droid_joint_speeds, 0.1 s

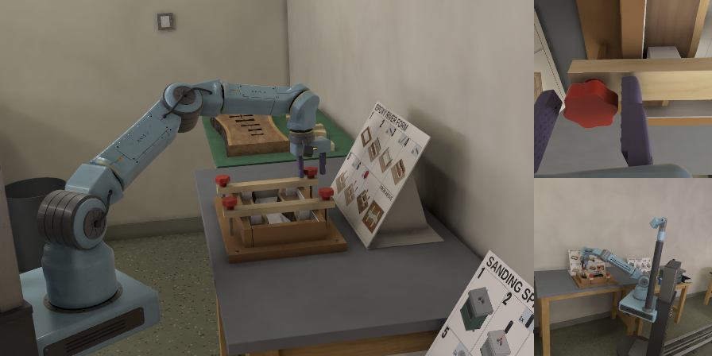R joints -20 64 -56 56 -102 -96 118, 729 -10 111, 0 0 -100, -92 38 0, 52. Torso joints 500. Base. Camera -559 -1313 693, 63 71 -31, 74 -67 -5

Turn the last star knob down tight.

[0.17, -0.18, 0.48, 0.06, -0.54, 0.27, -1.76, 0.28, 0.001, 0.000, 0.000, 0.00]
